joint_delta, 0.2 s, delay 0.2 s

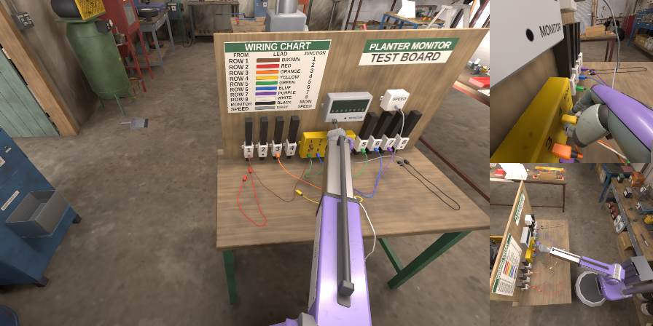R joints 29 85 293 -30 -44 103, 844 -502 985, 66 -5 -75, -20 -97 -10, 0, tips 14 40 121, 15 68 123, 7 33 70, -8 29 64, -17 31 56. Torso joints 705. Base. Camera 39 153 1692, 72 -14 -67, -19 -98 0

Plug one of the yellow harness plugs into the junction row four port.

R516543451534470451515t501485501i500507500m499501509r500501510l500500509 B500500500
